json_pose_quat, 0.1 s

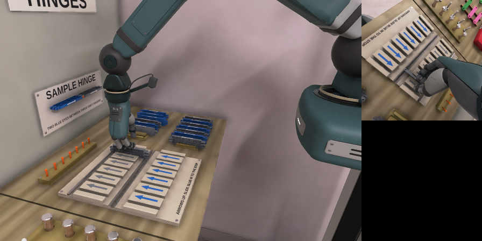R 576 129 70, 8 -60 -80, -11 79 -60, 13, tips 15 33 124, 24 61 126, 7 61 126. Base. Camera 215 647 414, 34 -85 -41, -92 -39 4
{"arm": {"position": [0.576, 0.129, 0.070], "rotation": [0.023, -0.067, 0.946, -0.317], "gripper": 0.013, "thumb": [0.015, 0.033, 0.124], "index": [0.024, 0.061, 0.126], "middle": [0.007, 0.061, 0.126]}, "base": [0.000, 0.000, 0.000]}

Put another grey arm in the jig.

{"arm": {"position": [0.546, 0.091, 0.075], "rotation": [0.024, -0.071, 0.946, -0.317], "thumb": [0.015, 0.032, 0.125], "index": [0.023, 0.060, 0.125]}}
